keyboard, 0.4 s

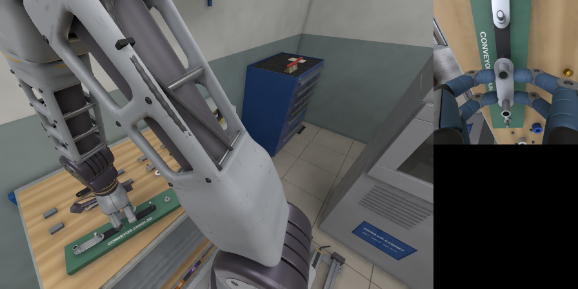R -290 533 279, -1 100 0, -59 0 81, 19, tips 18 -19 129, 18 16 129, -18 17 129, -18 -18 130. Base. Camera 604, 0 65 76, 100 0 0

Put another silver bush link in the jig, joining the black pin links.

> f9 s1 x15
